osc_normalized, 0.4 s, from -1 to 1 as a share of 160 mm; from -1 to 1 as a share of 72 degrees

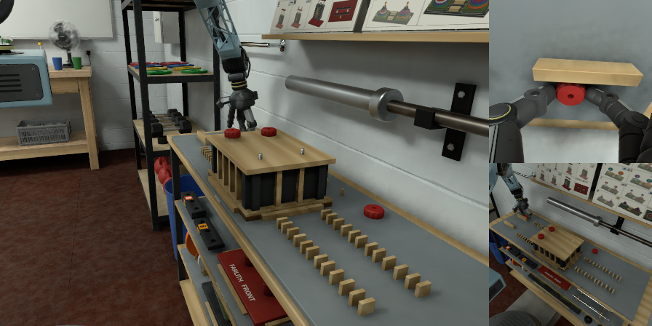R 834 412 37, 18 -3 -98, 11 99 -1, 40, tips 0 -33 176, 30 123 158, 0 30 178, -30 125 157. Camera 180 -799 389, 44 83 -33, 89 -47 1

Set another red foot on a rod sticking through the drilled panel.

[-0.007, 0.000, 0.040, 0.000, 0.000, 0.000, 0.73, 0.000, 0.109, -0.042, 0.000, -0.083, 0.065, 0.000, -0.165, -0.070, 0.000, -0.067, 0.051]
